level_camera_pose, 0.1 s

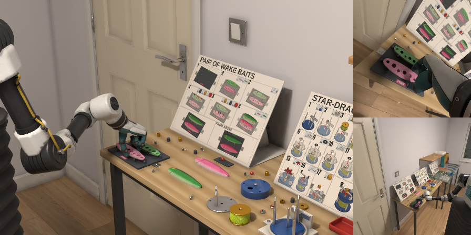R -164 808 1693, -2 100 3, 79 0 62, 17, tips 15 26 124, 15 70 125, 7 45 62, -10 42 56, -22 42 51. Base. Camera 837, -1 38 93, 100 2 0
R459702673498600503579500562017t500500500i500500500m500500500r500500500l500500500 B500500500

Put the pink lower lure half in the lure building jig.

R459703673498600503579500562001t501516496i502484496l501499501
